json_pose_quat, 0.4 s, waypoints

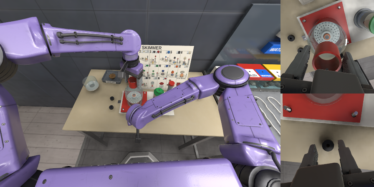R 341 7 829, 30 6 -95, 17 -99 0, 43. L 485 15 988, 1 -1 -100, -57 -82 0, 68. Base. Head -3 54. Camera 123 -4 1384, 59 -3 -81, -5 -100 0
{"right": {"position": [0.341, 0.007, 0.829], "rotation": [0.015, -0.984, -0.085, -0.155], "gripper": 0.043}, "left": {"position": [0.485, 0.015, 0.988], "rotation": [0.003, 0.954, -0.301, 0.007], "gripper": 0.068}, "base": [0.000, 0.000, 0.000], "head": [-0.051, 0.943]}

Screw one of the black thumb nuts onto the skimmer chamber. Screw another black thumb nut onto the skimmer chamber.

{"left": {"position": [0.481, 0.021, 1.031], "rotation": [0.004, 0.950, -0.312, 0.011]}, "head": [-0.050, 0.943]}
